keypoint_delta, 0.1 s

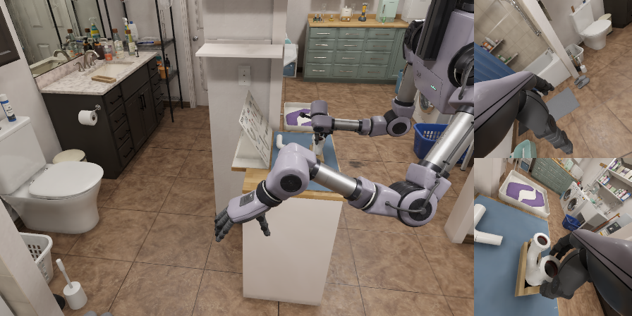R 396 757 1346, 0 100 0, 59 0 80, 58, tips 14 10 124, 24 82 125, 5 83 125, -12 42 58, -28 39 52. L 8 588 576, 0 100 0, 99 0 -14, 96, tips 15 12 123, 26 -105 124, 5 -106 125, -16 -106 122, -40 -102 103. Base. Camera 919, -1 54 84, 100 2 0

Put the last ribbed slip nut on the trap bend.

R500500500498500496502500504t501498500i501502500m500502500r500498506l500499505 L500500500t500500500i500500500m500500500 B500500500
